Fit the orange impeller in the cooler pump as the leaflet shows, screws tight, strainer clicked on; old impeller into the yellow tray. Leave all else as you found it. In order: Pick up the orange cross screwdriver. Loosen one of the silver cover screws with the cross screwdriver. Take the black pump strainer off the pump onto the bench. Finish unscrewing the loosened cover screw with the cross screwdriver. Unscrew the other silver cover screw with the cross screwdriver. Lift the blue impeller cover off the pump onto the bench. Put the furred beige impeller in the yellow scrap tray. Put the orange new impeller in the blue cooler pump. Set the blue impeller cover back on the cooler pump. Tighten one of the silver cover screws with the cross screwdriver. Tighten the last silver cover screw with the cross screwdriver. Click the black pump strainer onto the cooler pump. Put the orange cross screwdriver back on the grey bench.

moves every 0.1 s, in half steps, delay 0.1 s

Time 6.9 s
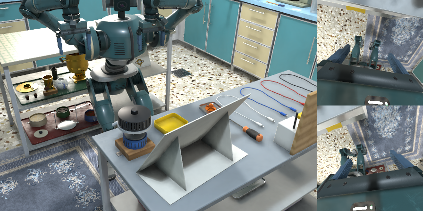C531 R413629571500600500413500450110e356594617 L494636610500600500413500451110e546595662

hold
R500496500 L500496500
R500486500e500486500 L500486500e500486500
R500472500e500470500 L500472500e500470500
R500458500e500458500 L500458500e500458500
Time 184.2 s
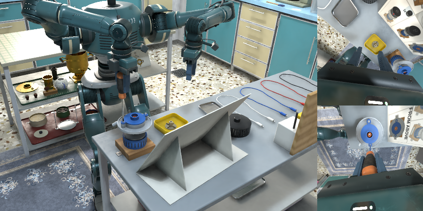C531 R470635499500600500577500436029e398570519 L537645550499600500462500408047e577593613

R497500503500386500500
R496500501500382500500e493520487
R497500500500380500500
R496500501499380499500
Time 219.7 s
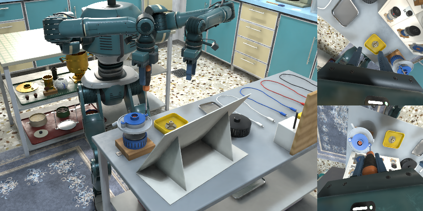C531 R490635513500600500537500593029e414586513 L537645550499600500462499408047e577593613

R499500496500382500500
R500500497500380500500e503508497
R501500496500380500500
R503498497500380500500
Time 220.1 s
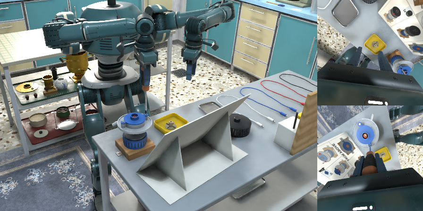C531 R489635512500600500453500589029e414589512 L537645550499600500462499408047e577593613

R503500497500380500500
R503500497500380500500
R501500499499380501500
R501500499499380501500
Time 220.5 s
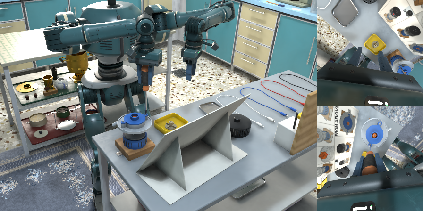C531 R490635512501600500402501521029e415593511 L537645550499600500462500408047e577593613

R503500500501380501500
R506500500501380501500
R504500501500388500500
R501500501500428500500
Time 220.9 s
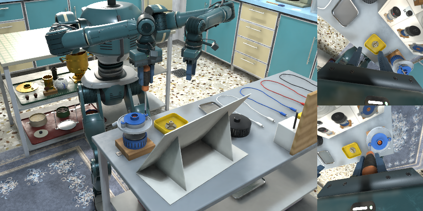C531 R490635511500600500421500439029e417595510 L537645550499600500462500408047e577593613

hold
hold
R500500500500500500500
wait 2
R501500499
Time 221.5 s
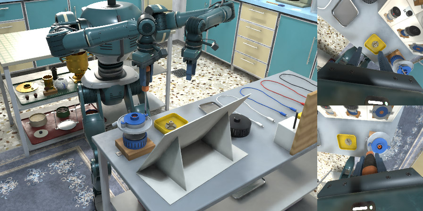C531 R491635512500600500444500417029e417596510 L537645550499600500462499408047e577593613

R503500500
R503508500
R500516500500508500500e496502499
R499514499500548500500e494494500
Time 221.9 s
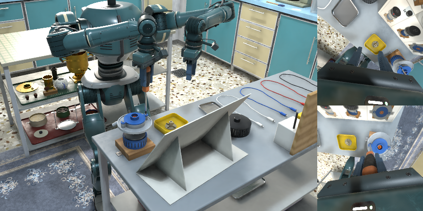C531 R491636511500600500444500417029e417597510 L537645550499600500462499408047e577593613

R499512499500594500500
R497512500500618500500
R497512500500622500500
R496512501501622499500
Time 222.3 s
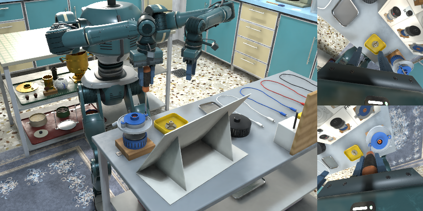C531 R490636511500600499402500480029e416594511 L537645550500600500462499408047e577593613

R496512501501622499500
R497512503501622499500
R499512504501624499500
R501512504501624499500
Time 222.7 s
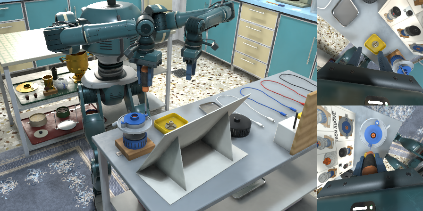C531 R490636512500600499416501554029e415592511 L537645550500600500462499408047e577593613

R501512504501622499500
R501512504501622499500
R503512506501624499500e496484504
R504512504501626499500
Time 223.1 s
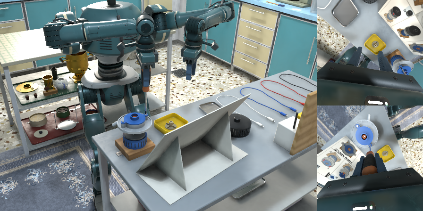C531 R489636513500600499499501600029e415589512 L537645550500600500462499408047e577593613

R506512503501626499500
R506512503501626499500
R506512503500620497500
R504512501500594497500
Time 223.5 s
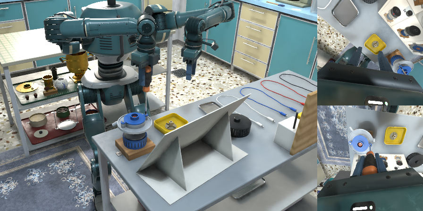C531 R490636513499600499575501566029e415585513 L537645550500600500462499408047e577593613

R503512500501566499500
R501500499500490500500
hold
hold
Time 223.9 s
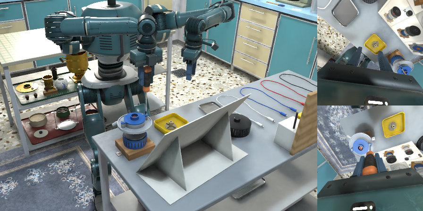C531 R490636513499600499581501559029e415585514 L537646550499600500462500408047e577593613

R500500500
hold
R500498500 L504502499500500500505
R500488500 L521512496500504500500
